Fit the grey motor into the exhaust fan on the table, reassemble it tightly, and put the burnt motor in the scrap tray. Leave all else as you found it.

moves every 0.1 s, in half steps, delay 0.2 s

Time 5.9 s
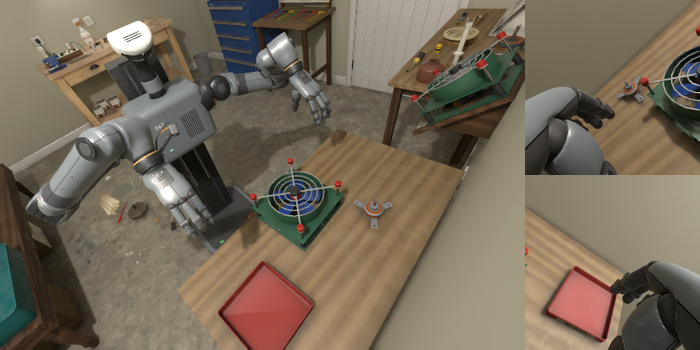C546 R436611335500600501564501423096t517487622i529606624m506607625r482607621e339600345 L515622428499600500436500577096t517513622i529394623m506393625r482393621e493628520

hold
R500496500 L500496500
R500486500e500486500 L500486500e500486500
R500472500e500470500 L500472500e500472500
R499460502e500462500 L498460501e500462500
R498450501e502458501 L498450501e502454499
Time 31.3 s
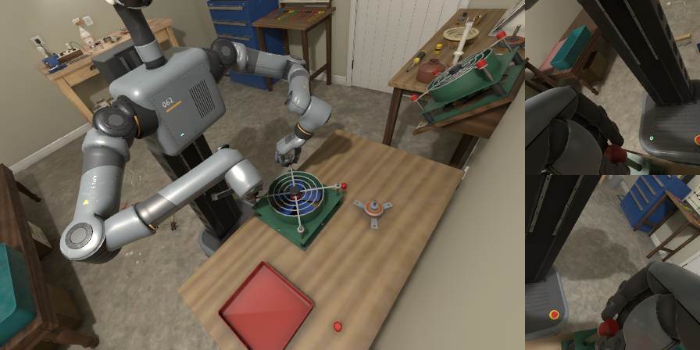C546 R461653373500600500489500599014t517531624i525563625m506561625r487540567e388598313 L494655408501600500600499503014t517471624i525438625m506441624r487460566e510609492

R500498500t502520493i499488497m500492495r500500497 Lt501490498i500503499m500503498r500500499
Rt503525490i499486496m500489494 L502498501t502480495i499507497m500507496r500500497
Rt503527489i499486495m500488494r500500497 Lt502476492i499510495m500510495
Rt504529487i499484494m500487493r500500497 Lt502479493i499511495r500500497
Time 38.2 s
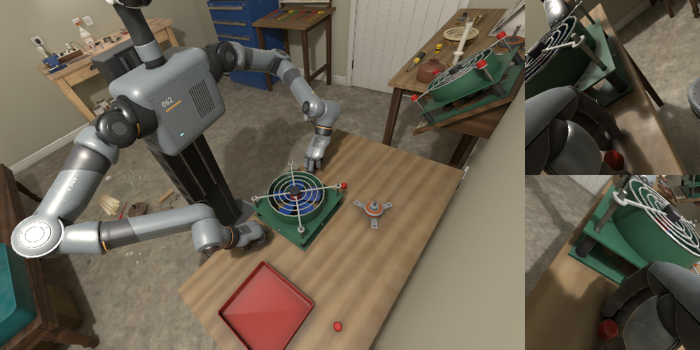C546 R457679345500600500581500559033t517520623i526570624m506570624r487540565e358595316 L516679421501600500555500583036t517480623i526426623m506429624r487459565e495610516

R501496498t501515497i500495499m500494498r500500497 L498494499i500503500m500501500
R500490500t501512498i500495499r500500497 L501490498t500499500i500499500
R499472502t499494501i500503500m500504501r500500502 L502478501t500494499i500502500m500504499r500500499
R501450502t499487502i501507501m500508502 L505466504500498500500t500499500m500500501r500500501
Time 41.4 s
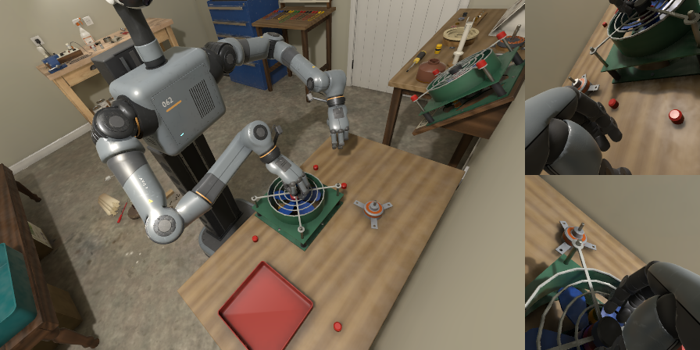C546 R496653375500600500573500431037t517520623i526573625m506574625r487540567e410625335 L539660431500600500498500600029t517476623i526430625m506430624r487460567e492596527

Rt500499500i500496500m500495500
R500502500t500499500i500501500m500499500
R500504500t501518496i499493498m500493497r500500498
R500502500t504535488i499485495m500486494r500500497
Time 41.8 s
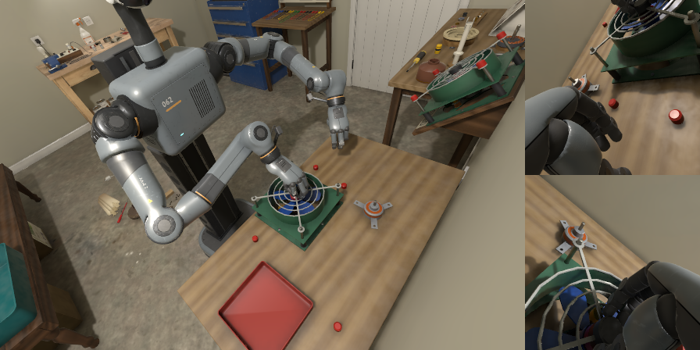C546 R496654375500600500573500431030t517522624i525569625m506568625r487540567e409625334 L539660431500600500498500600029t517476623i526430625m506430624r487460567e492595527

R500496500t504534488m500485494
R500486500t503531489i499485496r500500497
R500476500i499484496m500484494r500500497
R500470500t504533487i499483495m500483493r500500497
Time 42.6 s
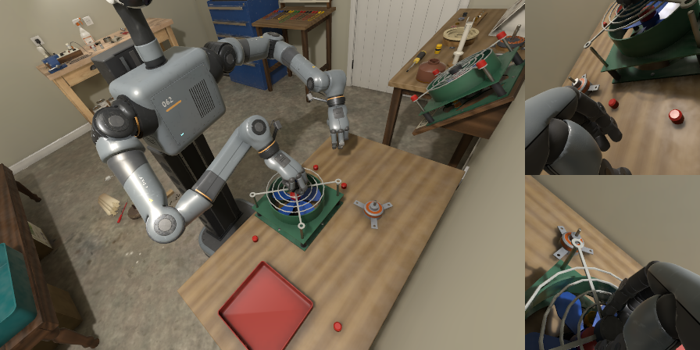C546 R496648375500600500573500431025t516526623i525567624m506568624r487540560e411624334 L539660431500600500498500600029t517476623i526430625m506430624r487460567e492595527

Rt504528490i499486496m500485494
R501498498t504525492i499487497m500486495r500501499
R505490491t503524492i499488496m500487495
R511484478t503523493i499488497r500501499 L497498497t500504500i500496500m500496500
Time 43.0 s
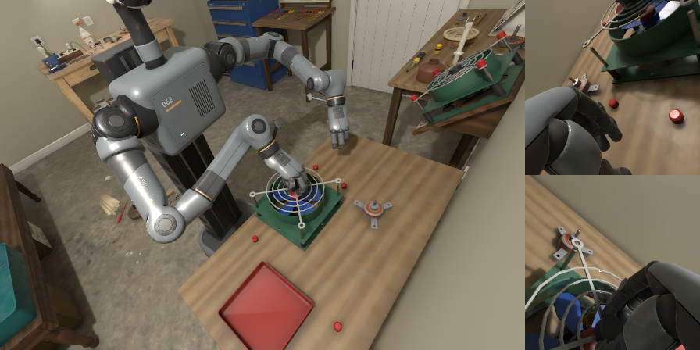C546 R496648375500600500573500431025t516526623i525567624m506568624r487541557e411624334 L539660431500600500498500600029t517476623i526430625m506430624r487460567e492595527

R525488457t502521494i499489497m500488496 L488494484t500509500i501492500m500491500
R537494438 L476490468
R546498422e500474477 L459484448
R551498411t503523493e505470476 L449478433i500498500
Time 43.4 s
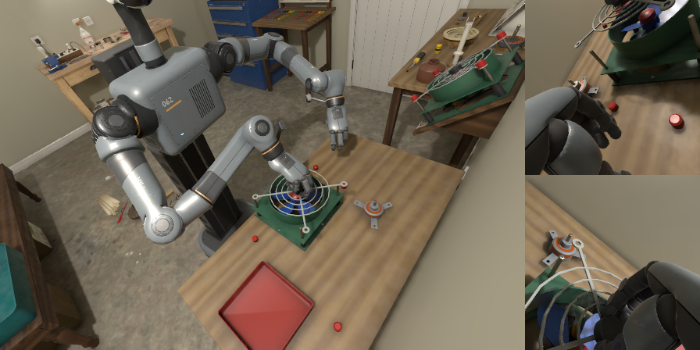C546 R500646368500600500573500432026t517526623i525568625m506568625r486543556e411622333 L537660428500600500498500600041t517482623i526424625m506424624r487460567e492596527

R554498409500500500500t503525492i499488497m500487495e508474481 L445474425
R553498411t503526491i499487496e510476486 L443474425
R553498411t503527491m500486495e514476489 L443476425
R554496409e517474492 L441478424
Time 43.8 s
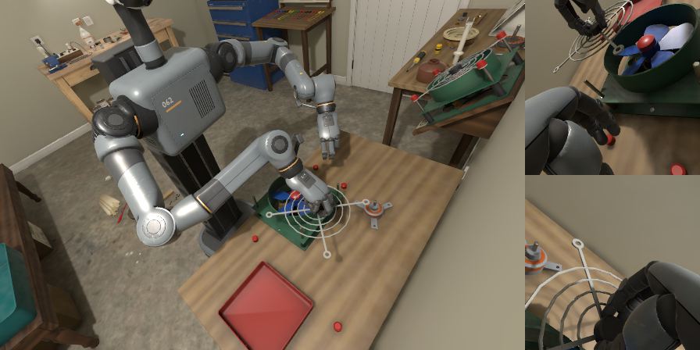C546 R513646346499600501573501432025t517526623i525567625m506568625r486543556e413615328 L524654412500600501498499600047t517485623i526422625m506421624r487460567e496602520

R551496413e522474496 L441484424
R546502420e523478499 L441490422
R540516435e520486504 L440494422
R531534453 L441496424
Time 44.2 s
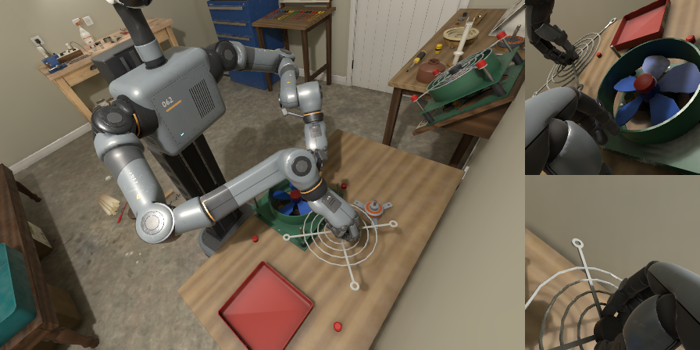C546 R523646329499600501573501432025t517526623i525567624m506568625r486543556e416611327 L513650397500600501498499600047t517485623i526422625m506421624r487460567e500608511

R516558475 L443496425
R505578491 L446498430499498502500
R500592500 L458498446
R498594501 L471498464
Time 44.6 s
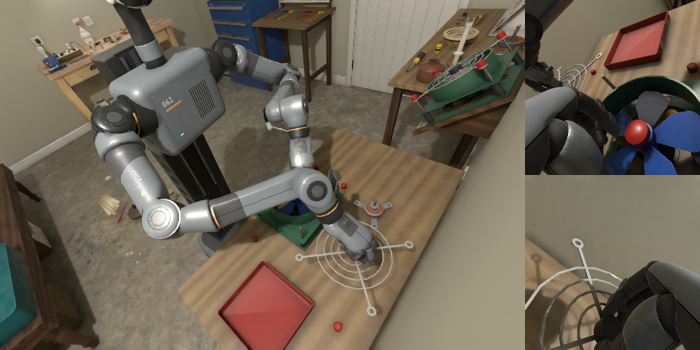C546 R529656320499600501573501432025t517526623i525567624m506568625r486543556e420610329 L499649380500600501498499600047t517485623i526422625m506421624r487460567e504618494

R499578504e501520517 L484500483
R499556502e503512511
R499536502
R499526502t502519495i499491498m500490497
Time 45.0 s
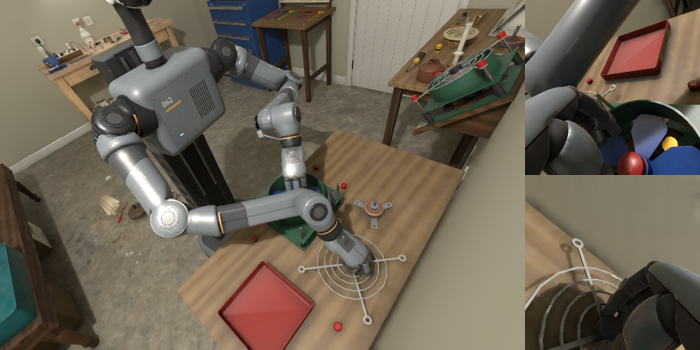C546 R529675320499600500573501432025t517526623i525567624m506568625r486543556e420617334 L494649373500600501497499600047t517485623i526421625m506421624r487460567e504621484

R500512500t501505499i500497499m500497499
R498504499t500499500i500501500m500501500
Rt500499500i500501500
R500502500t500499500i500502500m500502500
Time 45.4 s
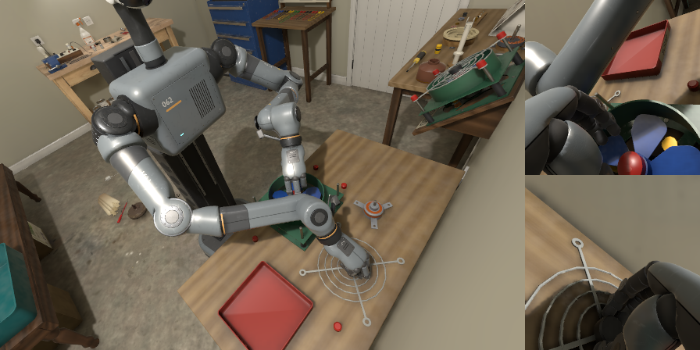C546 R529679320500600500573500432027t517525624i525568625m506569625r486543556e420618335 L494649373500600501497499600047t517485623i526421625m506421624r487460567e504621485

R500502500t500498500i500502500m500502500
Rt500494500i501506500m500506500r500499502
Rt500493500m500506500r500499505
Rt500493500i500503500m500506500r500498506
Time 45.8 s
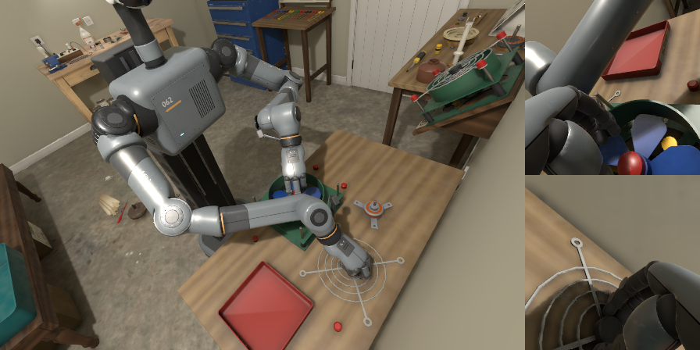C546 R529679320500600500573500431033t517522623i526572625m506572625r487542557e420618335 L494649373500600501497499600047t517485623i526421625m506421624r487460567e504621485

Rr500498506 L500504500
R500500500i500501500m500504500r500499505 L502516499498502499500
R500498500t500495500 L502530499
R500498500i500502500r500500502 L502534501
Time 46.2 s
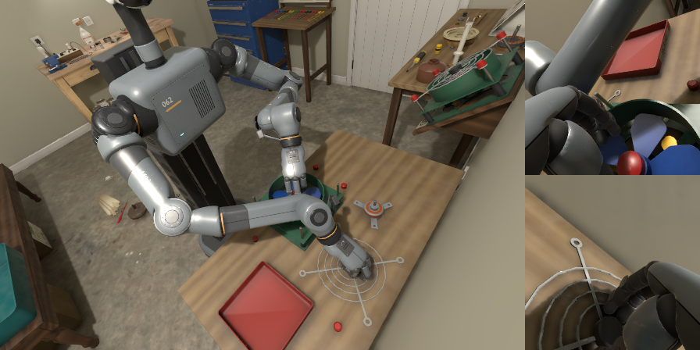C546 R528679320500600500573500431039t517519623i526574625m506575624r487540564e420618335 L494651373500600500498500600047t517485623i526421625m506421624r487460567e503622485

R500492500i500501500r500500501 L502532501
R499476502m500502500 L500526500
R496460499t501507500i500496500m500497500 L500516500t500496500i500504500m500504500
R481450492t502520497i499491499m500491498r500500498 L500510500t500490500i499509500m500509500
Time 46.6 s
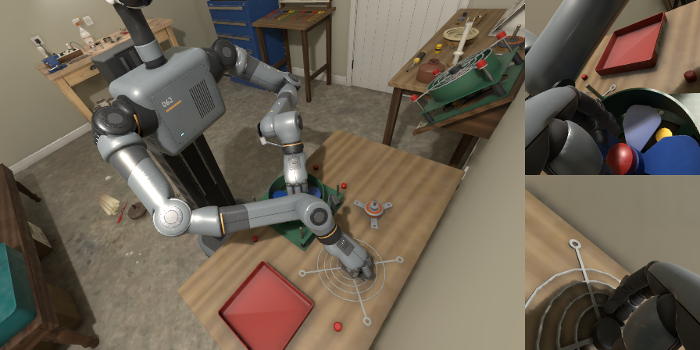C546 R528678320500600500573501431044t517516623i526575625m506578624r487540566e420618335 L494657373500600500498500600047t517485623i526421625m506421624r487460567e502623486

R465452485500496500500t500502500i500501500m500498500r500500501 Lt500497500i500501500m500501500
R447466476500490500500m500501501r500500501 L498502499t501486498i500506499m500506499r500500498
R430480467500486500500e426490455 Lt503471492i499513497m500513496r500500497
R418486461500484500500e412484453 L498502499t505458483i498522494m500521492r500500497
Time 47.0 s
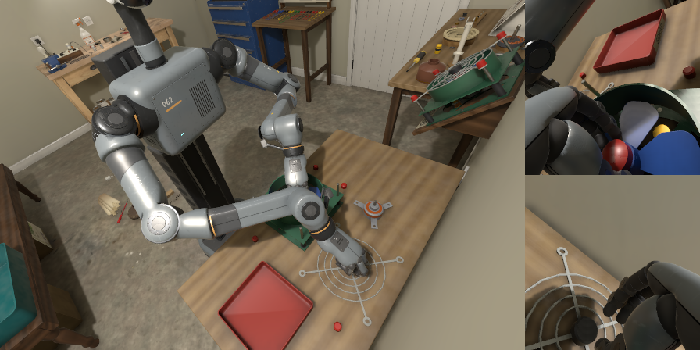C546 R521667317500600500575500434035t517523623i526573624m506575624r487540567e411616328 L495659373500600500498500600035t517478623i526427624m506427624r487460567e501624486

R412486460501484502500 Lt505461483r500500497
R412486460501484502500 Lt505460482i498520494m500520492r500500497
R412488458500484500500 L499498496r500500497
R412488458500484500500 Lt506462483i498519494r500500497
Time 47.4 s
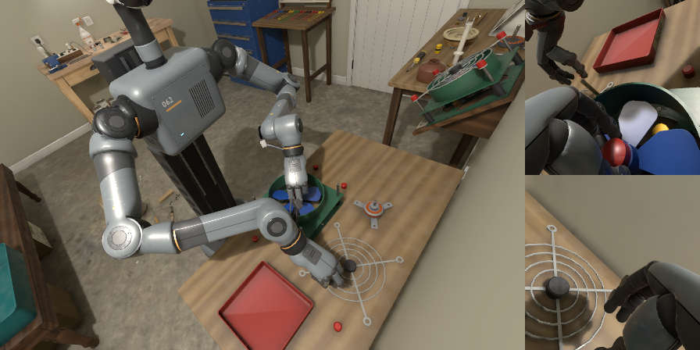C546 R505664310500600500582500442040t517519623i526575624m506575625r487540567e396613320 L494659374500600500498500600026t516474623i526431624m506430624r487460563e501624487

R412486460502484501500 L499492496t505465486i499517495m500518493r500500497
R414486460502484501500 L499478498t505470489i499514496m500515495
R421488462502486501500e426440491 L499462498t504474491i499511497m500512495r500499498
R439490472499488502500 L501456498t504479494i499509498m500510497r500499498
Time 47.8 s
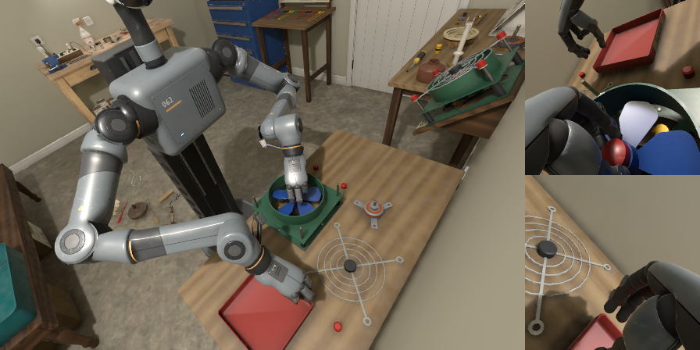C546 R483660300500600500589500454040t517519623i526575624m506575625r487540567e370603315 L494658373500600500498500600027t516474623i526431624m506430624r487460559e501624486

R461494482499492502500 L499462498t504482495i499508498m500509497
R481498492 L500480500t503483495r500499499
R496500499 L502494501t503481495i499510498m500510497
L502498501t503479494i499511497m500512496r500498499
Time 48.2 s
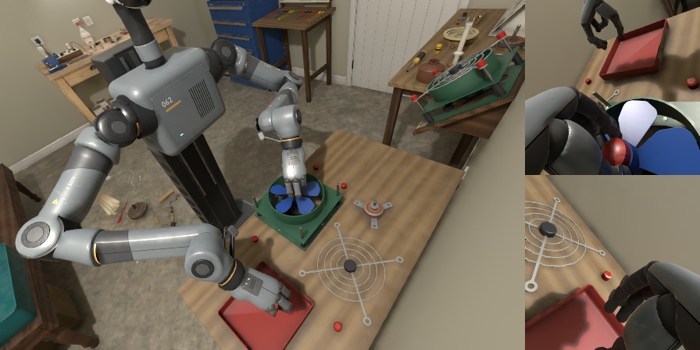C546 R473659296500600500592500460040t517519623i526575625m506575625r487540567e363595315 L494651373500600500498500600027t517474623i526430624m506430624r487459557e503622485

Lt503473490i499514496m500514494
L500492500t503472490i499515496
L500472500m500515494
L505456506t503471490i499515496
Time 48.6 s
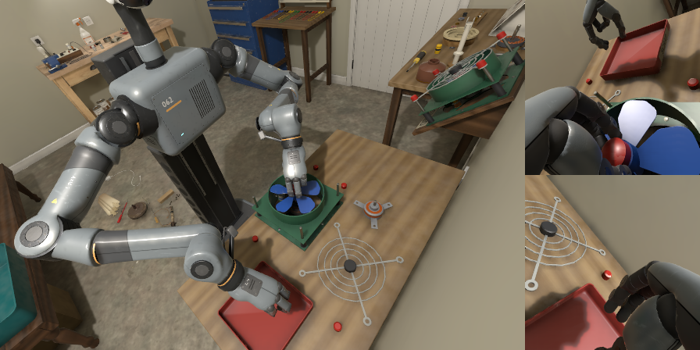C546 R473659296500600500592500460040t517519623i526575624m506575625r487540567e362595315 L494650373500600500498500600027t517473623i526430624m506430624r486457556e504621485

L517448520t503472490
L531452538t503474491i499514497m500514495
L548466558t504475492i499513497m500513495
L560482572t503477492i499512497
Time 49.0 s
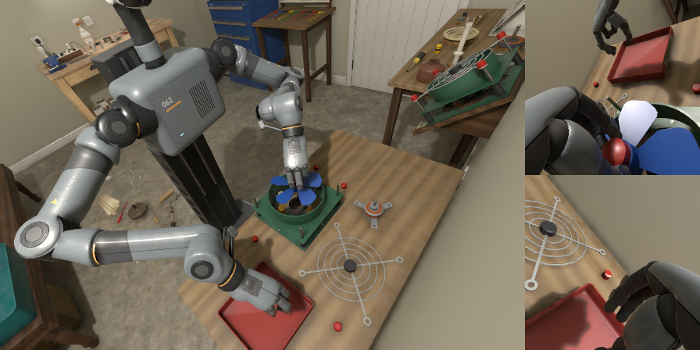C546 R473659296500600500592500460040t517519623i526575625m506575625r487540567e362595315 L498640377500600500498500600027t517473623i526431624m506430624r486457556e506617488

L567492578t503478493i499511497m500512495
L570498581501500498500t503480494i499510497m500511496
L570502581
L570508581
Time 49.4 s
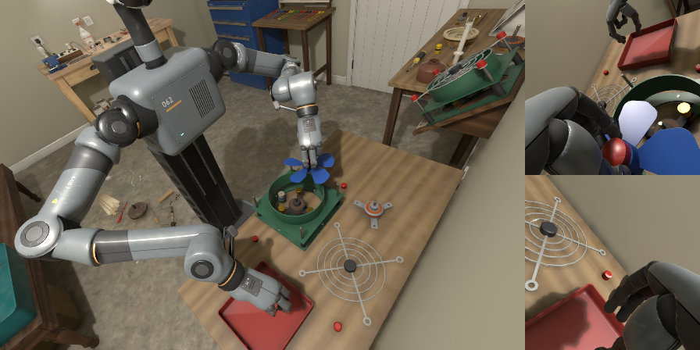C546 R473659296500600500592500460040t517519623i526575624m506575625r487540567e362595315 L513638394500600499498501600027t517474623i526430624m506430624r486457556e504609506

L567520578t502478493i499511497m500512495
L564536573t503476492i499513497m500513495
L561552568t503474492m500514495
L559560567502500501500t503474491i499514496
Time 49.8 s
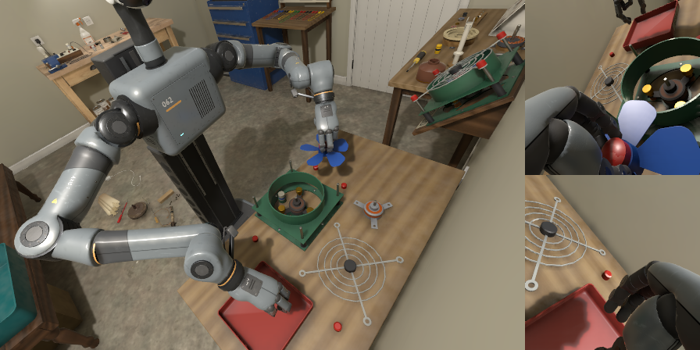C546 R473659296500600500592500460040t517519623i526575625m506575625r487540567e362595315 L528642411500600499498501600027t517473623i526430624m506430624r486457556e497602519

L558564567
L556564564t503476492i499513497
L553562561
L547558553
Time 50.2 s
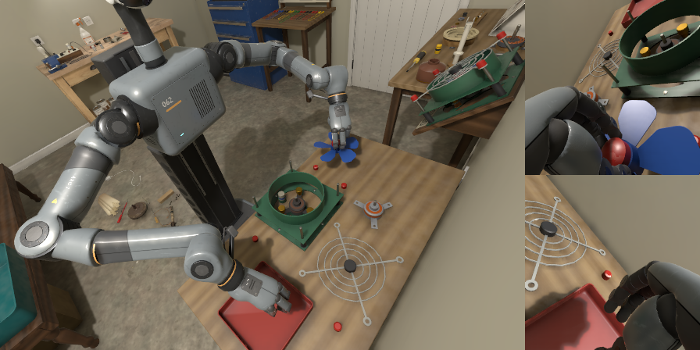C546 R473659296500600500592500460040t517519623i526575625m506575625r487540567e362595315 L541657426500600500498500600027t517473623i526430624m506430624r486457556e493603523

L533556537
L519550522t502478493i499512497m500513495
L508538509m500512495
L501524502t501485496i499508498m500508497
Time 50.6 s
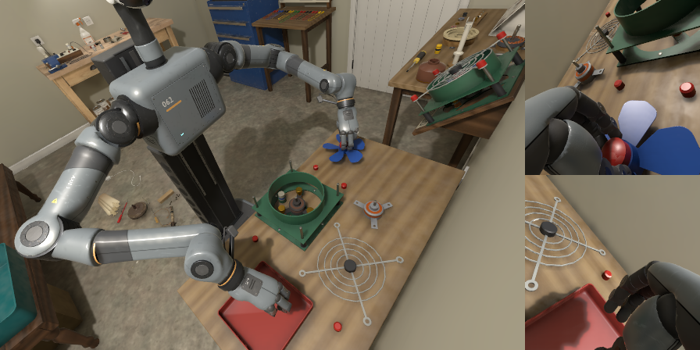C546 R473659296500600500592500460040t517519623i526575625m506575625r487540567e362595315 L549669434500600500498500600027t517473623i526430624m506430624r486457556e491606523

L500512500t500497500i500502500m500502500
Lt500501500i500499500m500499500
Lt500501500i500498500m500498500
Lt501501500i500498500m500498500
